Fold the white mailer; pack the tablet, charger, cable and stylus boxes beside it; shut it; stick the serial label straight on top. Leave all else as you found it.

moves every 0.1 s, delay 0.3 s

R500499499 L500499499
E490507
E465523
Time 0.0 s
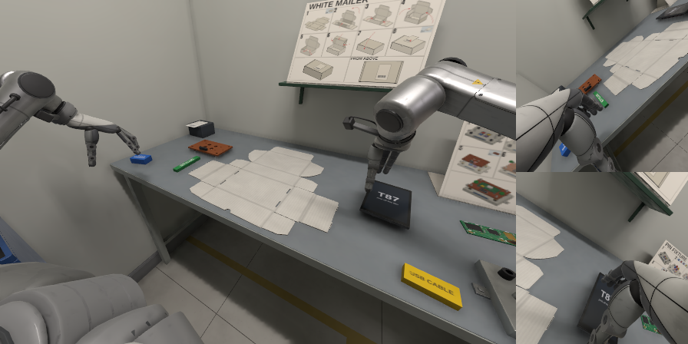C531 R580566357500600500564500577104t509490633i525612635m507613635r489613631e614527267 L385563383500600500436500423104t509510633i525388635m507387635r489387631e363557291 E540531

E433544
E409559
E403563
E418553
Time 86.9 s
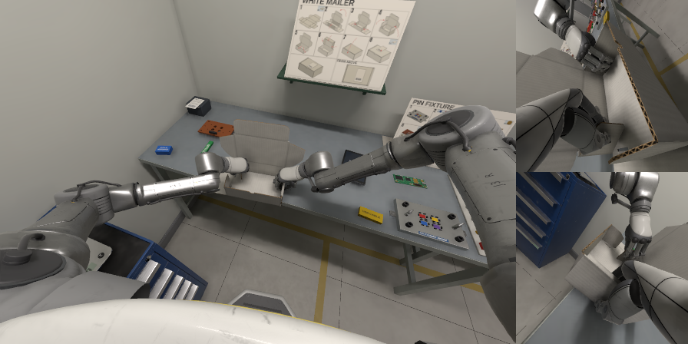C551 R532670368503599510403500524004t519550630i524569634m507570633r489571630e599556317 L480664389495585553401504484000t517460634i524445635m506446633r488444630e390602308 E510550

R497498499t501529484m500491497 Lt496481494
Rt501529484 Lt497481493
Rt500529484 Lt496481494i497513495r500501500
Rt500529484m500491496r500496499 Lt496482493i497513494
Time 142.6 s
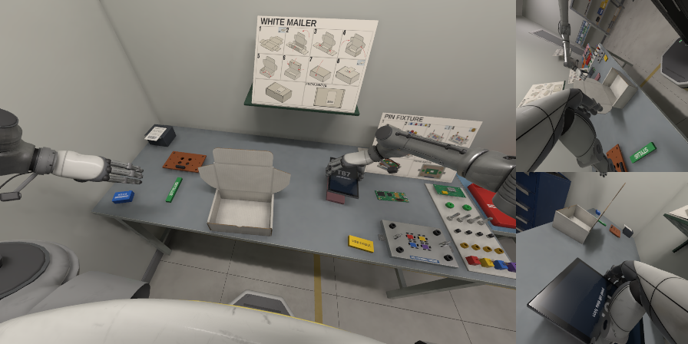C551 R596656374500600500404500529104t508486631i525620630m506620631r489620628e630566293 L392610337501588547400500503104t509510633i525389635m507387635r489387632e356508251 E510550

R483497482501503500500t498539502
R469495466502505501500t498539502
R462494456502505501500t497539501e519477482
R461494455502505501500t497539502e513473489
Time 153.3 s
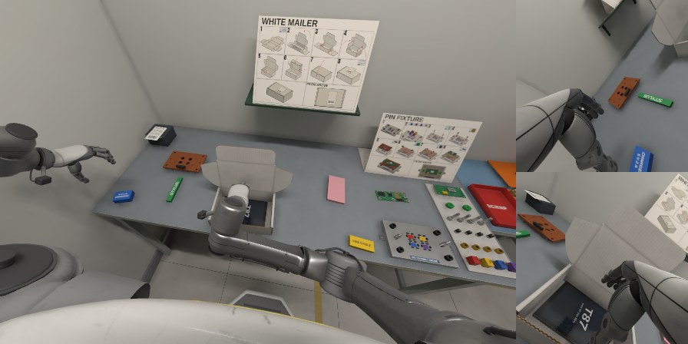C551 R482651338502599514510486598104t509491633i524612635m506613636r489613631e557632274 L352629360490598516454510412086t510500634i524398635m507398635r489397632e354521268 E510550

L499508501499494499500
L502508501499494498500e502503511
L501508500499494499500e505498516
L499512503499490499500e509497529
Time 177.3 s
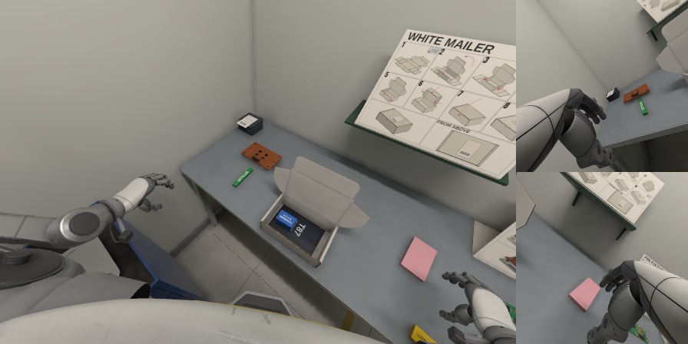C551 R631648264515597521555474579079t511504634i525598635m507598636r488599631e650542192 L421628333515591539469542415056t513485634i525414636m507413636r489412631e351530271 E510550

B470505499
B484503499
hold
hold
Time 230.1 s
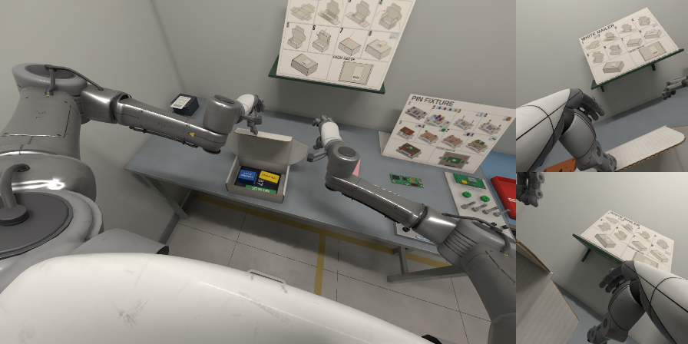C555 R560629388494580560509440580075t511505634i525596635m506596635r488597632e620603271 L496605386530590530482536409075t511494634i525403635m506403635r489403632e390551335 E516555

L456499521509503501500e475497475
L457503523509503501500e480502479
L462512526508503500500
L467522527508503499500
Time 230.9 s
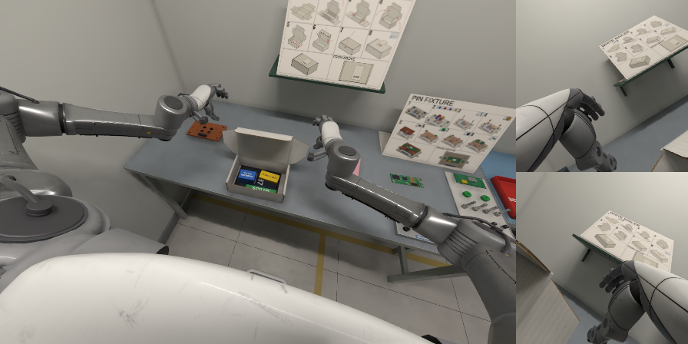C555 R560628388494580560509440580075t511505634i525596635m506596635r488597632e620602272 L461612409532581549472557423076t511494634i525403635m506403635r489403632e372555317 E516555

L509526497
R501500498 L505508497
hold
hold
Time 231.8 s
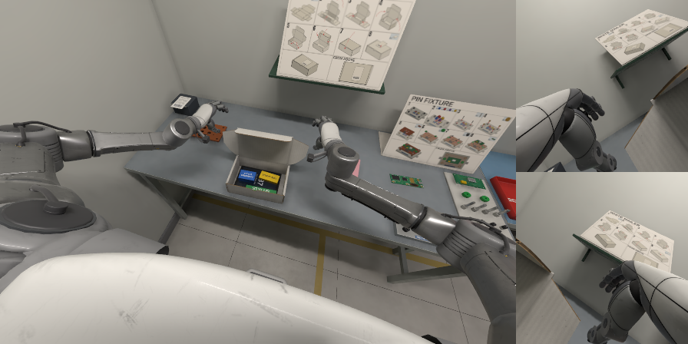C555 R560629388494580560509440580075t511505634i525596635m506596635r488597632e620603271 L461629412533579551471560425076t511494634i525403635m506403635r489403632e375571316 E516555

hold
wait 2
R491501499 L510501495
R482504498 L518503491
R483502490e492506503 L514502485
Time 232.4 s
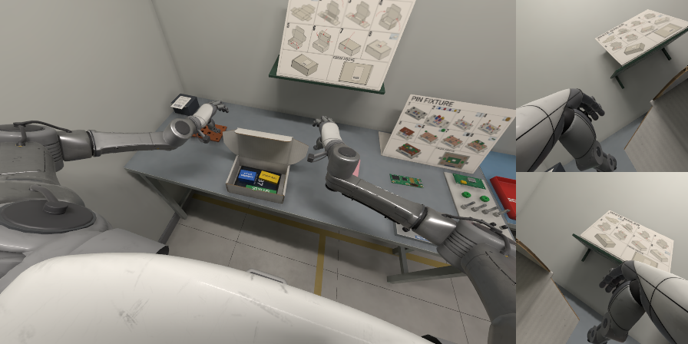C555 R560629388494580560509440580075t511505634i525596635m506596635r488597632e620603271 L461629412533579551471560425076t511494634i525403635m506403635r489403632e375571316 E516555

R487499482e499504498 L507499479
R488497479499499501500e501503496 L504497476499501500500
R487497480498498503500e501502497 L505497475497502499500
R483499484495497506500 L510498476493504497500
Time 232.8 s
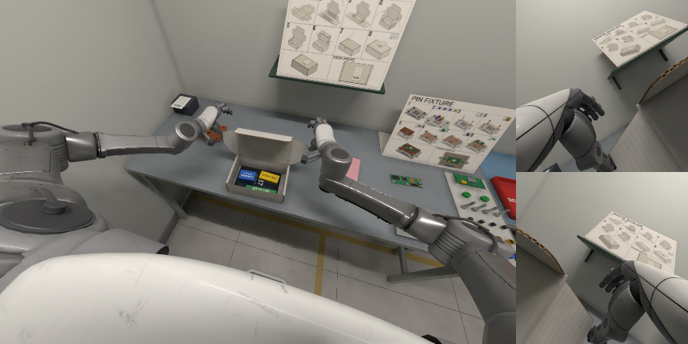C556 R554630385494580560509440580075t511505634i525596635m506596635r488597632e617605271 L466630407533579551471560425076t511495634i525403635m506403635r489403632e375572316 E516555

R481500487492495507500 L513499479490505497500
R482501492491492508500t501503500 L513501485488508497500t501496500
R484501496490489509500t501503500 L513502489486510497500
R486501497489488509500 L513501491486512497500
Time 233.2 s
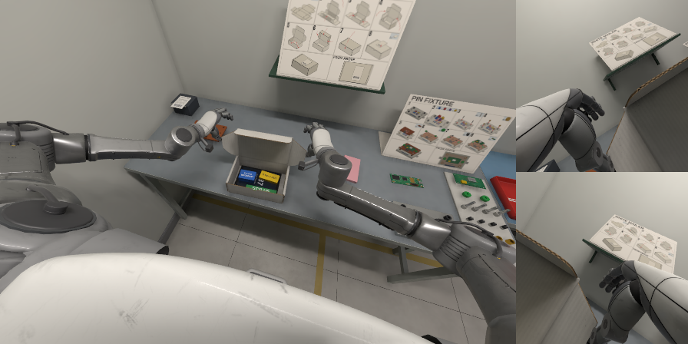C555 R549630378490582557509444582077t511503634i525596635m506596635r488597632e619605271 L468629398536581546469557424078t511497634i525403635m506403635r489403632e373569315 E516555

R488501498489488508500t500503500 L512501492487513498500
R488502498489487507500 L511501492487513499500t500498501
R490502499489486507500e508467519 L511502493487513499500
R490503500489486507500e506463522 L511503494487513499500
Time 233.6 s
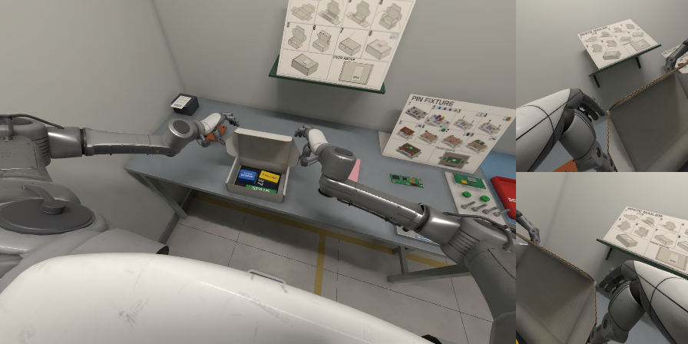C555 R541631375472587541501458591075t511505634i525596635m506596635r488597632e622600273 L473631392544587523459542419076t511495633i525403635m506403635r489403632e373566316 E516555

R490503500489487506500 L511503496488513500500
R489503500489486505500t500501500 L512503496489514501500
R488503501489486504500 L513503495489514502500t500499500e522504520
R487504501489486503500 L514504495489514502500e525503522
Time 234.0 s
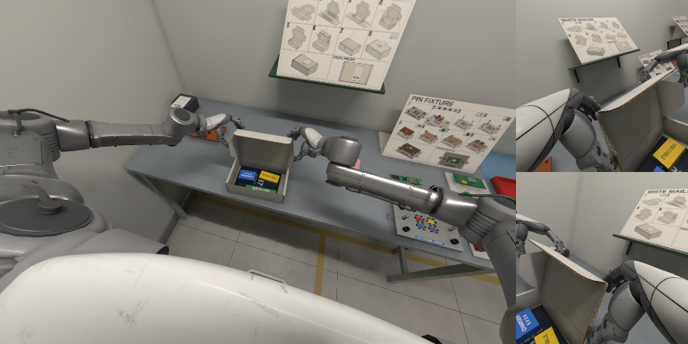C555 R535633374457588518485473595075t511506634i525596635m506596635r488597632e625587280 L478633388547588496443527423075t511494634i525403635m506403635r489403632e376566320 E516555

R487504499491486501500 L513505493491514503500e525502521
R491502491497491498500 L507503485498509503500e509502507
R493502479505496496500 L500503476506504501500e491501492
R493505470511499496500 L496505471512502498500e482508482
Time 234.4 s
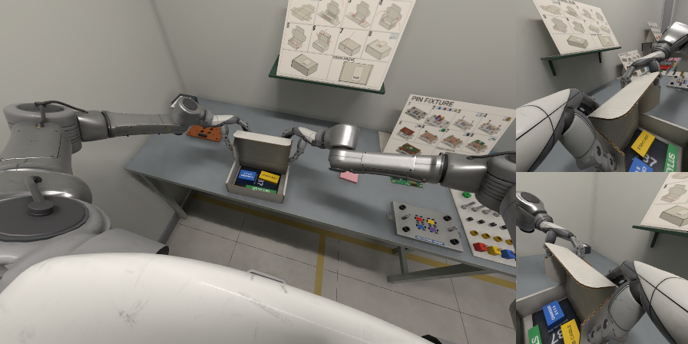C555 R528636374449586493465487593075t511505634i525596635m506596635r488597632e621565295 L483635386542586471426513434076t511495634i525403635m506403635r489403632e385566328 E516555

R494507471515500496500 L496507471515500497500e479516475
R495511474516500496500t500502501 L495511474516500496500
R495514476515500497500 L493514477515500496500
R496517478513501498500i500496501 L493517478512500497500t500498499
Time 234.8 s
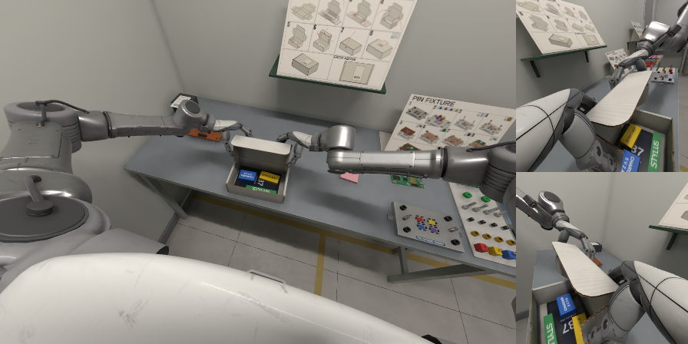C556 R525638366454589493456485589076t511505634i525598635m506596635r488597632e622568292 L484637377538588472420516442076t511495634i525403635m506403635r489403632e383567325 E516555

R498518478512501498500 L494518479511500497500i501503500
R503519479510500498500t500503500m500499500r500498500 L491518482510500497500i500504501
R506517481508500498500t500506500i499494500m500498500r500495500 L487517486508499498500i500504501
R505511488t500506500 L491511492i500504501
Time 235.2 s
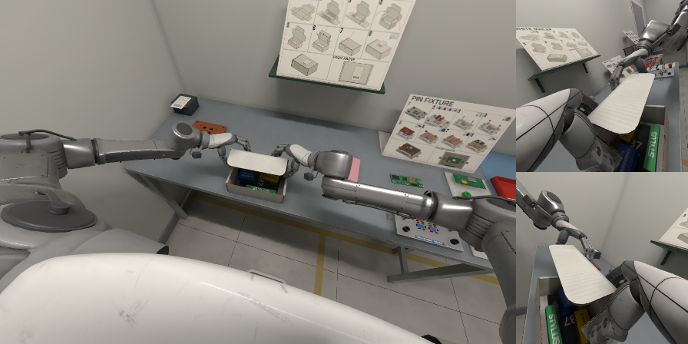C555 R523643358459590513455468583077t511505634i525599635m506596635r488597632e624592277 L481643368542590492421532447077t511495634i525401635m506403635r489403632e374577313 E516555

Rt500505500i500494500m500498500r500496500 L497504497501500500500t500498501i500504501
R502502499t499496499i501499500m500502500r500505500 L500501500t500500501
Lt500501500i500503500
Rt499495500 Li500503500
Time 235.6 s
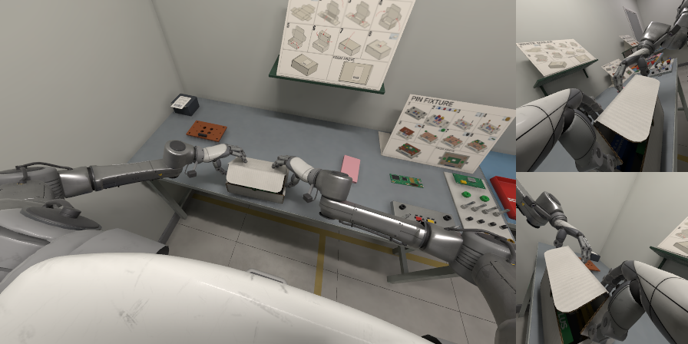C555 R525649352462589523454460579070t512510634i524597635m506595635r488593632e623604266 L477649364545589503423541451075t511494633i525402636m506403635r489403632e371588301 E516555

Lt500501500
R501498497501501500500
R507493489501506503500i499497501 Li499502499
R511488480500512506500
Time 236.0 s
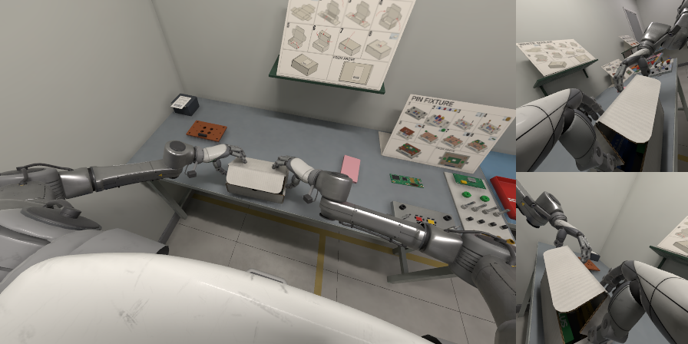C555 R525650352462589523454460579076t511505634i525598635m506597635r488598632e623604265 L477650364545589503423541451075t511494634i525404636m506403635r489403632e371588300 E516555

R509489478500517508500i500499500
R504492480501521509500i500501500e475542452
R497494483502523508500e463545455
R492494486501524505500i500501500e452543462 Li501501501
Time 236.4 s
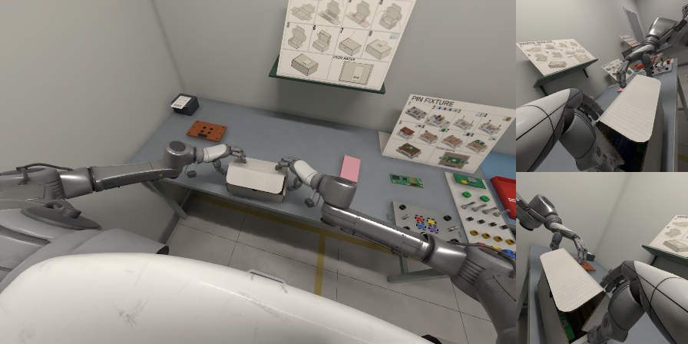C555 R527647347460588527464458583076t511505634i525596636m506597635r488598632e624609256 L477650363545589503423541451075t511495634i525404635m506403635r489403632e371588300 E516555

R483495490500524500500e441539479
R474495495498522495500
R467495506491517494500
R463495516484511496500
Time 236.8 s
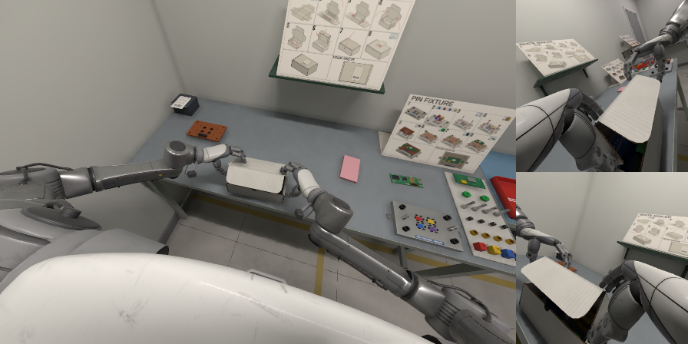C555 R526644341462583541497455589076t511505634i525597636m506597635r488598632e609628238 L477650364545589503423541451076t511495634i524404635m506403635r489403632e371588301 E516555

R463496522479505499500t500503500e449497557
R467497523479501500500e465486560
R482501515490500500500t501503500e489486540
R497505508502502499500e504494512
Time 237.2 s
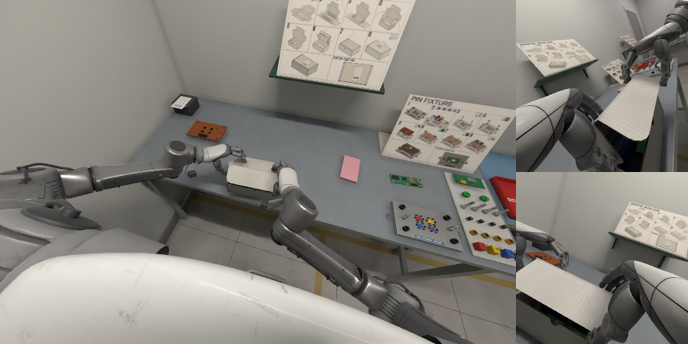C555 R514643344477590537518466592079t511502634i525597636m506597635r488598632e583637246 L477650364545589503423541451076t511495634i525403636m506403635r489403632e371588301 E516555

R504508505507502499500
R504508506506501499500
R503508509501500500500
R503507512497499501500
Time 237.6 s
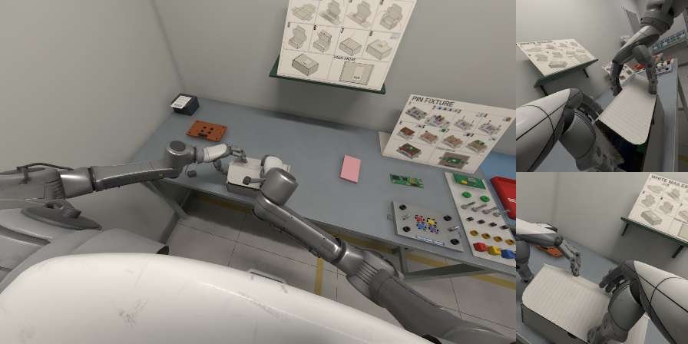C556 R506644350478595523520482596076t511505634i525597636m506597635r488598632e576633261 L477650363545589503423541451076t511495634i525403636m506403635r489403632e371588300 E516555

R503505513494498501500
R503504511493498501500t500502500 L501500498i500503500
R501505504496499501500 L499506494
R500507496t501504500 L495509491
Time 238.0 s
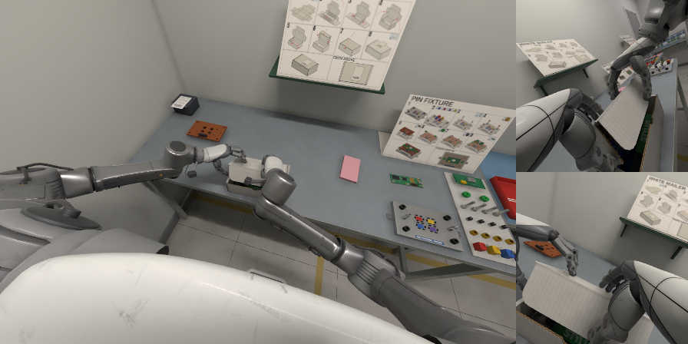C555 R507648355478594525520480596076t511505634i525597636m506597635r488598632e576632262 L477650364545589503423541451076t511495634i525403636m506403635r489403632e371588301 E516555

R499507493 L487496495i500504500
R499508493 L479480500i500507500
R499510493r500499500 L473472503i500504500
R497512490500500499500m500496500e500503494 L473473502i500499500
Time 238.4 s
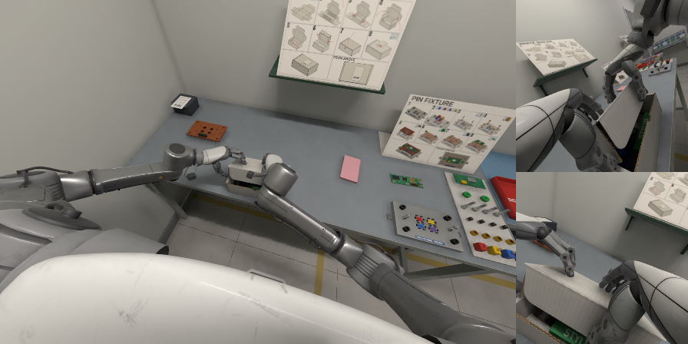C555 R507651356477596518519487597077t511504634i525597636m506598635r488598632e576632264 L475652362545589503423541451077t511495634i525400635m506403635r489403632e370589297 E516555

R487512475505502492500t501504500r500497500e491507488 L483483501i500497500
R477512461510503486500m501493500e480512481
R480513463507501488500t500501500m500492500r500496500e482510483
R488515473501500492500t500498500m500492500e489505489
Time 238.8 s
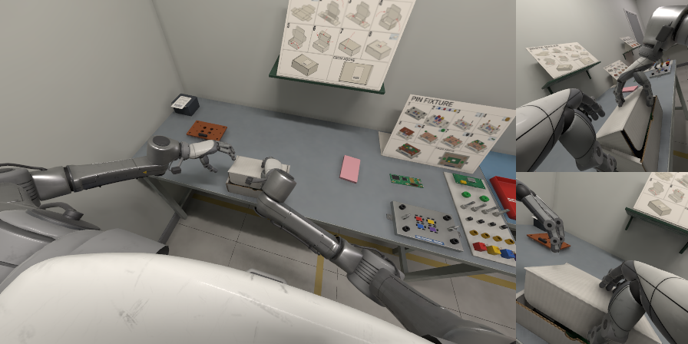C555 R506654354478596519519485597078t511505634i525597636m506602635r488601631e576633262 L465642363545589503423541451074t511495634i525406635m506403635r489403632e364581295 E516555

R495514483498500493500t499497501m500492501r501500500
R498510490498500494500r500501500
R500505495499500497500t500499500
R500499497499500499500
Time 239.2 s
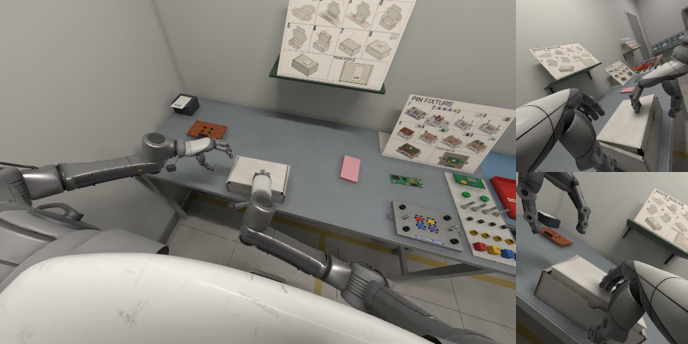C555 R500660341495595530517472594074t512508634i525597636m507598635r489596631e570637255 L464640363545589503423541451076t511495634i525404635m506403635r489403632e364579294 E516555

R502484497m499498500
R504470497m499500500
R503477498m500504500
hold
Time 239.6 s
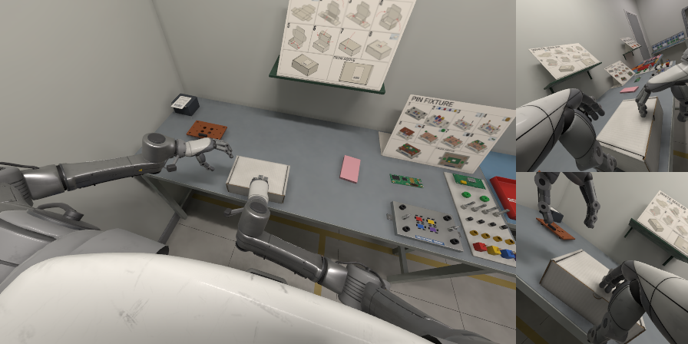C555 R499662338501596528516472595074t511505634i525597636m507594636r489597631e568637254 L464641363545589503423541451076t511495634i525404635m506403635r489403632e364579294 E516555

hold
hold
hold
hold
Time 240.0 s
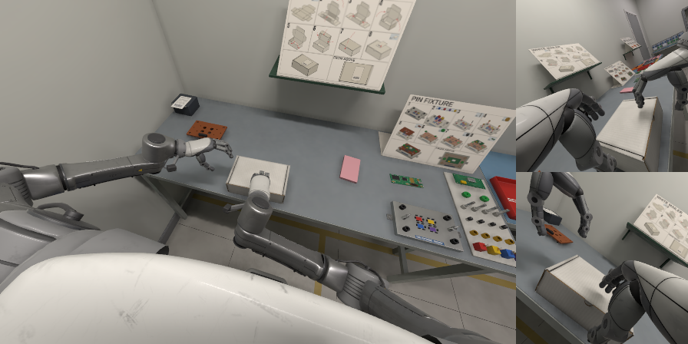C555 R500654338501596528516473595075t511505634i525597636m507596636r489597631e568637255 L464641363545589503423541451076t511495634i525404635m506403635r489403632e364579294 E516555

hold
L500499499
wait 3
Li500499500m500501500
Lt500504501i498495501m499513498r499507499
Lt499509501i495490501m499534482r499531490
Lt498513499i493488499m500545458r500550464
Lt499510498i494491498m501532453r501542449
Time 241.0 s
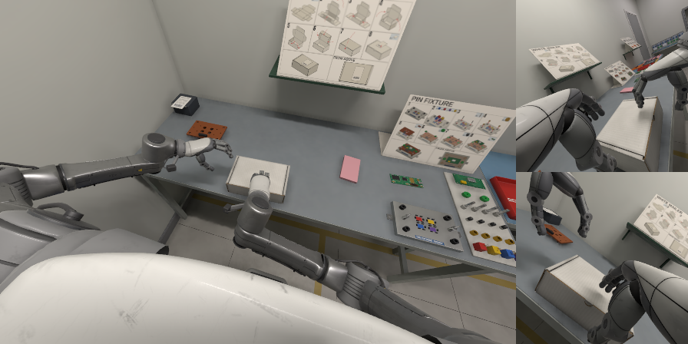C555 R500654338501596528516473595075t511505634i525597636m507596636r489597631e568637255 L464641363545589503423541451076t511495634i525403635m506403635r489403632e364579294 E516555

Lm501513468r502517457
Lr501503478
Lt500501500m501501496r500500491
hold
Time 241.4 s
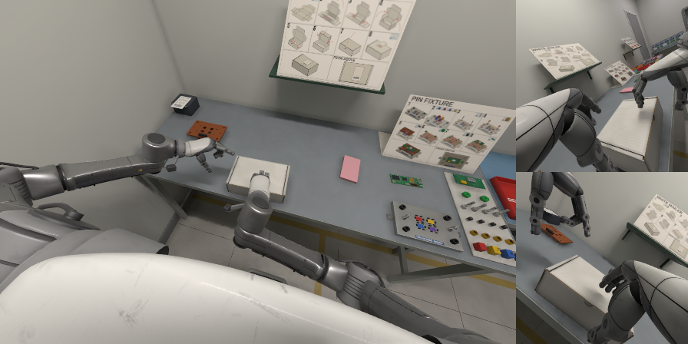C555 R500654338501596528516473595075t511505634i525597636m507596636r489597631e568637255 L464641363545589503423541451071t509507634i518390635m506450594r488454595e364579294 E516555

Lm500500499
hold
hold
hold
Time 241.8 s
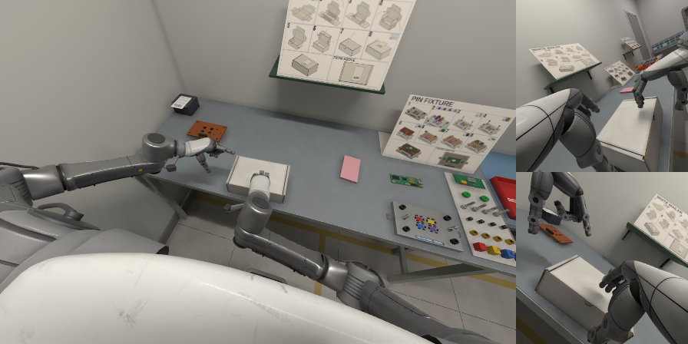C555 R500654338501596528516473595075t511505634i525597636m507596636r489597631e568637255 L464641363545589503423541451074t509510633i517388634m507453581r489457571e364579294 E516555

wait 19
R505498497i500501500 L498497500501498500500t500498501i499502501
R523494489501500500500t501504500i500498499m500496499r500496500e522500493 L487484509505491501500t501494501i500508501
R543489480502500499500t501505500i500496499m500495499r500495500e541500484 L475471519509483502500t502491501i500511501
R553487476502499499500t501505500i500495500m500495500r500495500e547499477 L471465521511480502500t502491500i500509500
R555487475502499499500t501505500i500494500m500495500r500495500e548496473 L469464522512479503500i500505499
R554488476502500499500t501504500i500494500m500495500r500495500e548492472 L469465524512479503500i500506499
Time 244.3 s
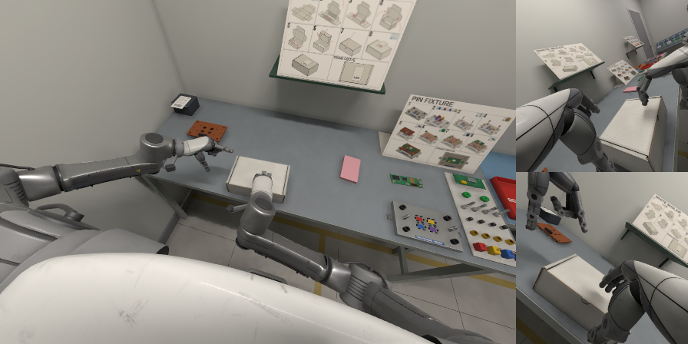C555 R504653336501596528516472595074t511506634i525597635m507595636r489596631e572637253 L461638365544589508426542448070t509508634i516392636m506453580r489457571e362578291 E516555

R554488477502500499500t501504500i500494500m500495500r500495500e548488470 L469465526512479502500t501497499i500508500
R553488477t501504500i500495500m500495500r500495500e548483468 L470465525512479502500t501494500i500510500
R553488476501500499500t501504500i500495500m500495500r500495500e548478466 L470465525513478503500t502491500i500510500
R554487476502500499500t501504500i500495500m500495500r500495500e549474463 L470465525513478503500t502490500i500510500
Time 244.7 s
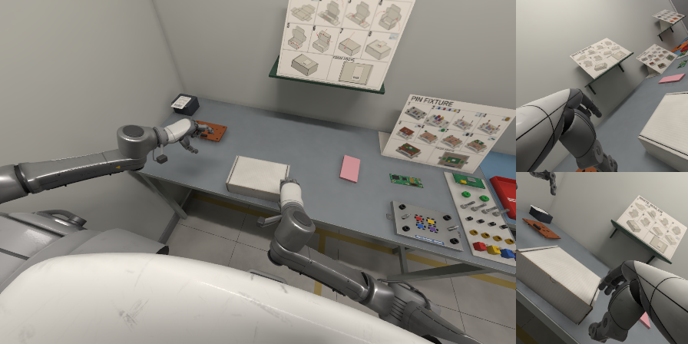C555 R530647325502595532514468594059t512513634i525588635m507587635r489588631e599633238 L445621379532586538445550434053t511498634i516405636m506453580r489457571e356568283 E516555

R554487476502500499500t501504500i500496500m500495500r500495500e548468460 L470466524512479503500t502489500i500510500e500487507
R554488476502500499500t501504500i500496500m500495500r500495500e546461458 L470465525512479503500t502490500i500511500e502491510
R553488477502500499500t501504500i500496500m500495500r500495500e544454457 L472467524512479502500t502491500i500506500e504498512
R553488477503500499500t501504500i500496500m500495500r500495500e541446456 L483480514507487502500t501492500i500506499e503502508
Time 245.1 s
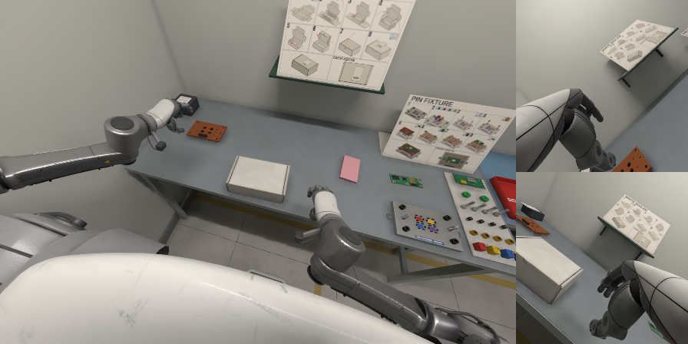C555 R550642316502594534513466593049t513517634i525582635m507582635r489583631e616625226 L432607390516579558462560429039t512489634i516416636m506453580r489457571e354563283 E516555

R553487476503500499500i500496500m500495500r500495500e537438454 L494493504503495501500t501492500e502503504
R553487475502500499500t501503500i500496500m500495500r500495500e531432455 Lt500501500i500504500e501503502
R553488476502500499500t501503500i500496500m500495500r500495500e524428458 Lt500493499i501511498m500500498r500500498
R553488476502500499500t501504500i500496500m500495500r500495500e516425463 Lt500499500i499501500m500499500r501500500
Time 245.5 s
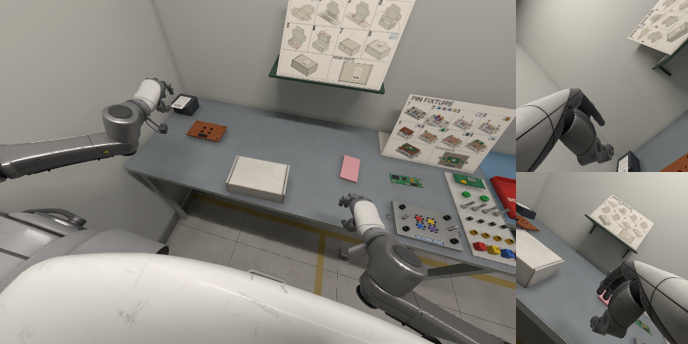C555 R576636305503593537512463592036t514523634i525577635m507574635r489575631e639597201 L420594401497570571479569431020t514476634i517427635m507453580r489457571e355560286 E516555

R554488477503500499500i500496500m500495500r500495500e509425467 Lt500496500m500500501r500500501
R554489477503500499500t501503500i500496500m500495500r500495500 Lt500497500i500501500m500500501r500500501
R550490478502500499500t501503500i500496500m500495500r500495500e498437480 Lt501488497i502512497m500500497r500499497e500501500
R530494485501500499500t501504500i500496500m500495500r500495500e499461491 Lt500499500i500498500m500500499r500499500
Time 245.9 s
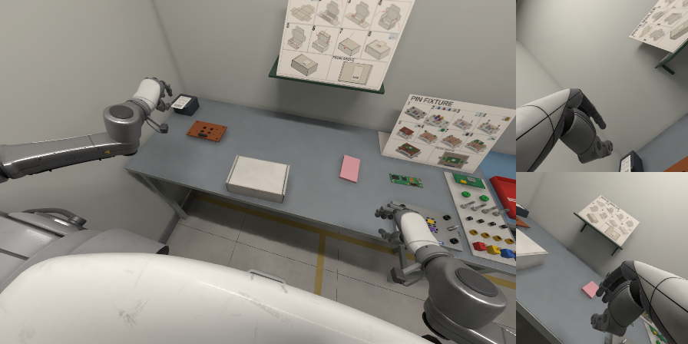C555 R597631296504592539511460591028t515526634i525572635m507569635r489570631e646572188 L420594401497570572480570431012t515472634i517434634m507453579r489457570e355560287 E516555

Ri500496500m500495500r500495500 L500499499m500500501r500500501
Rt501504500i500496500m500495500r500495500
R501500499t501504501i500496500m500495500r500494500 Li499497501
R501499499i500496500m500496500
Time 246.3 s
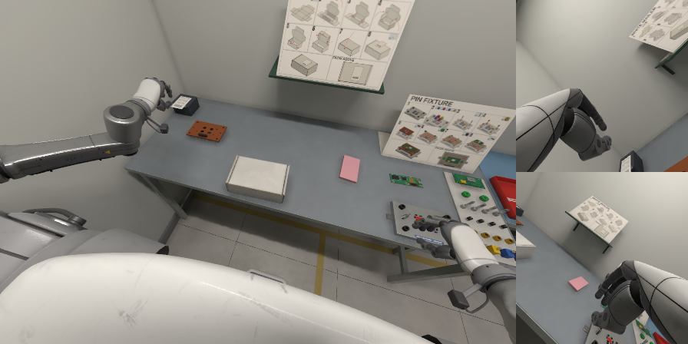C555 R616627288504591542510458590018t515530634i525567635m507562635r489563632e646546180 L420595401496570572480570431004t516465632i518437633m507453578r489456570e355561287 E516555

Rt501504500i500496500
Rt501506500i500495500
Rt501506500i500495500
Rt501505500i500495500 B508502500
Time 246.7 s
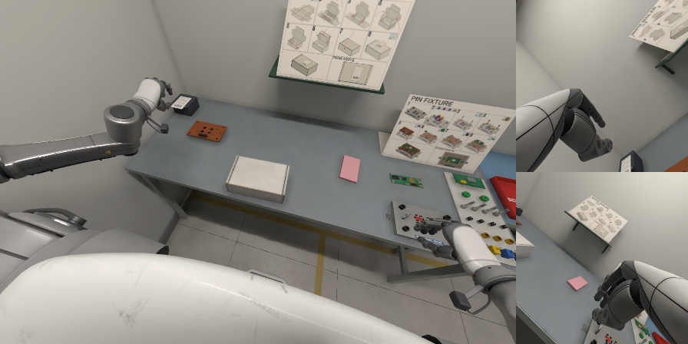C555 R616627288505591542510458590008t516534635i525562635m507556636r489556632e646546179 L420595401496570572480570431013t515470634i516429635m507453580r489456571e355560287 E516555

Rt501505500i500497500 B521506499
Ri500499500 B534510499
Rt501507498i499496499m500498499 B544513499
Rt502515494i498491496m500495498 B548514499
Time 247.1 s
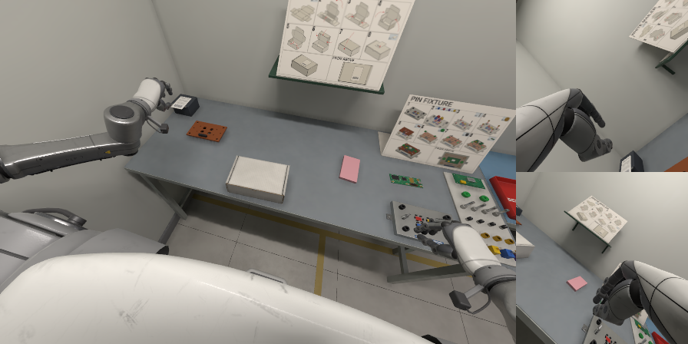C555 R616627289505590542510457590000t517541634i525556636m507555635r489556632e646546181 L420594401496570572480570431013t515470634i516429636m507453580r489456571e355561288 E516555

Rt503523490i497486494m499493497 B547513498
Rt501515494i498491496m499496498 B540511499
Rt501505498i498496498m500499499 B529508499
Rt500500499i499499499m501501500 B515504500
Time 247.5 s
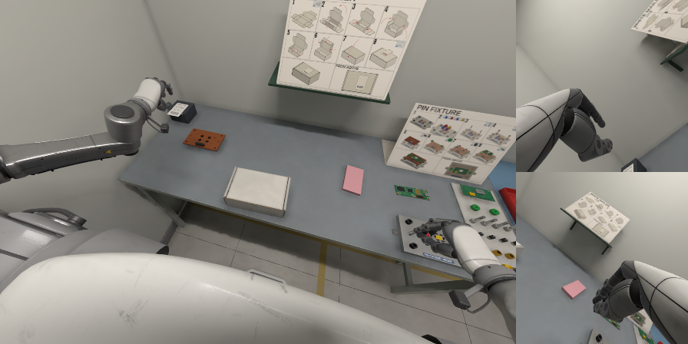C555 R616627288505591542510458590000t518545634i525555636m507554635r489556632e646546179 L420595401496570571480570431013t515470634i516429636m507453580r489456571e355561287 E516555

hold
Rt500501499
hold
hold
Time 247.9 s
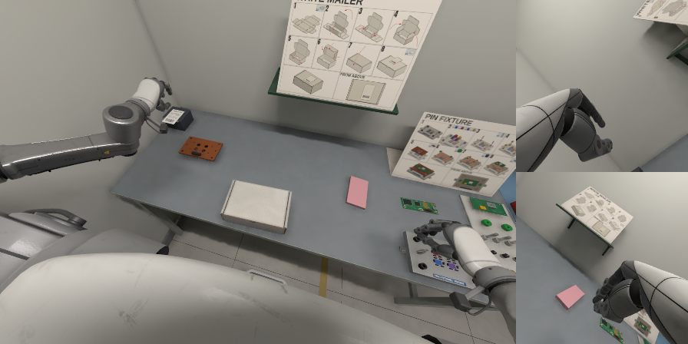C556 R616627287505591542510458590000t518545633i525555635m507554635r489556632e646546177 L420595400496570571480569431013t515470634i516429636m507453580r489456571e354560284 E516555

hold
hold
hold
hold
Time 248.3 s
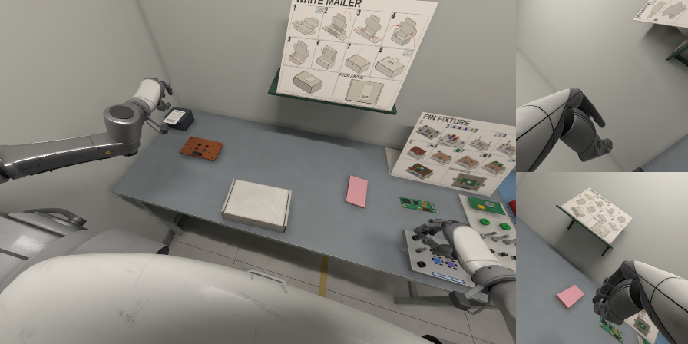C555 R616627288505591542510457590000t518544633i526555635m507554635r489556632e646546180 L420594401496570572480570431013t515470634i516429636m507453580r489456571e355561288 E516555

hold
Rt500502500
R500502500 L500502500
R500508500i499497500e500509500 L500508500e500509500
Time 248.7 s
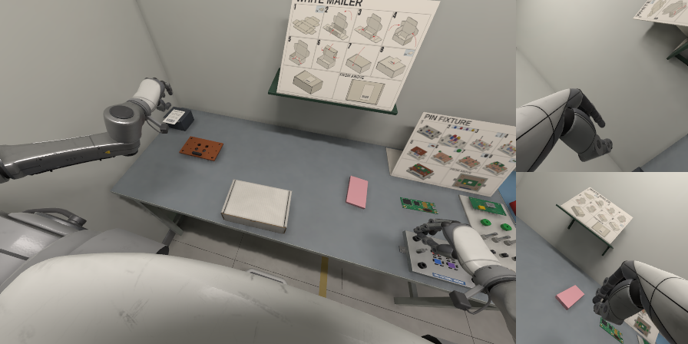C555 R616627288505591542510458590000t518544633i526555635m507554635r489556632e646546179 L420594401496570572480570431013t515470634i516429636m507453580r489456571e355560287 E516555

R500516499t500503499i499497499e500517500 L500516499e500517500
R500522499e500524499 L499522498e500523500
R500524499e499527499 L499524498e501526499
R500519499t500503500e500521499 L500519499e501521500
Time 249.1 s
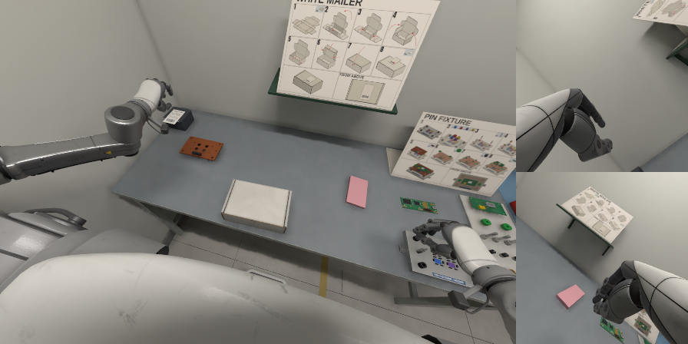C555 R616628288505591542510458590000t518545634i526556636m507554635r489556632e646547179 L420595401496570571480570431013t515470634i516429636m507453580r489456571e355561287 E516555

R500513498e500514500 L500513499e500514501
R500515498e500516501 L500515499e500516501
R499518499e500519501 L500518499e500519501
R499519499e500521501 L500519499e500521500
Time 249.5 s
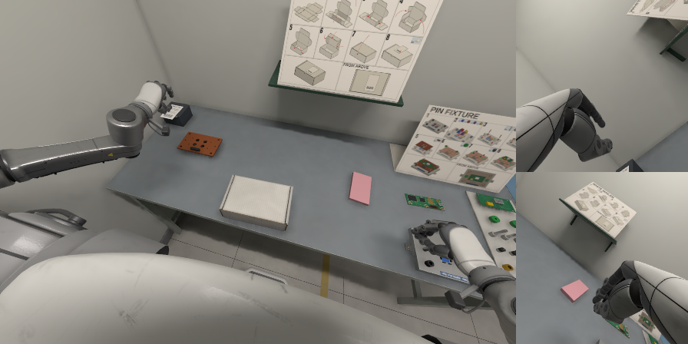C555 R616629288505591542510458590000t518545634i525555635m507554635r489556632e646550179 L420597401496570572480570431013t515470634i516429636m507453580r489456571e355563287 E516555

R500519499e500519501 L500518499e500519500
R500516499e500517501 L500515499e500517500
R500514499t500502499i499497499e501514501 L500513499e499514500
R500509499e501507503 L499509498e499510501
